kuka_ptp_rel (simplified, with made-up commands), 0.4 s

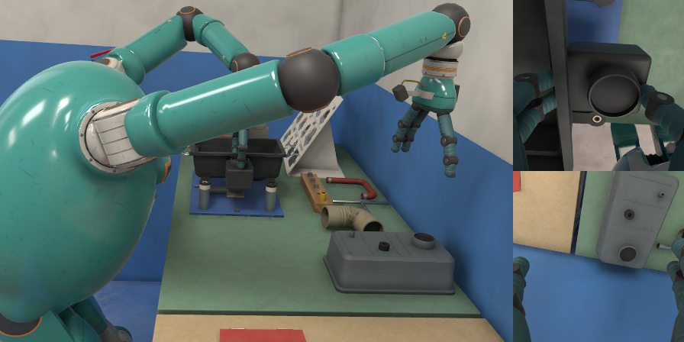R joints 131 70 -89 59 107 -105 -73, 589 -363 302, 0 0 -100, 0 100 0, 126, tips 0 -75 146, 12 74 147, -12 74 147. L joints 136 65 -99 123 -70 74 -25, 399 117 152, 0 2 -100, -25 -97 -2, 69, tips 0 44 145, 12 -42 146, -12 -42 147. Torso joints 409. Base. Camera -44 -1145 572, 34 88 -32, 94 -34 7

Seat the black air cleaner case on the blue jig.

R: PTP_REL {A1 -0.01, A2 0.06, A3 0.00, A4 0.09, A5 0.01, A6 0.02, A7 0.03}
L: PTP_REL {A1 -0.09, A2 -0.11, A3 0.06, A4 0.06, A5 -0.02, A6 0.11, A7 -0.09}
L: GRIP(54.7)
